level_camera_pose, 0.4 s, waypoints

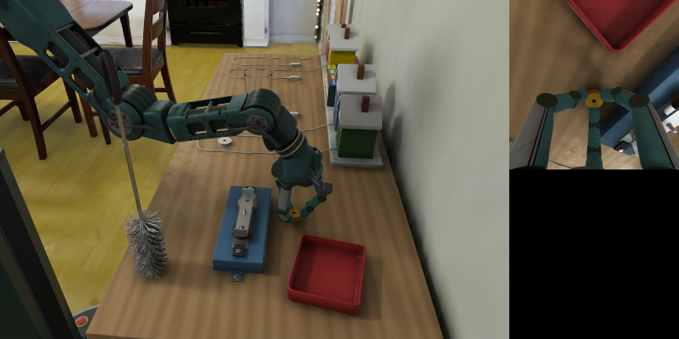R 78 560 659, -1 100 0, -100 -1 2, 23, tips 0 -20 151, 17 10 151, -17 10 151. Base. Camera 584, 0 57 82, 100 1 0
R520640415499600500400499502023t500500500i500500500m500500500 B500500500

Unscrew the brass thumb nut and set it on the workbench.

R520641415500600500400500502008t500503498i496498498m504498498
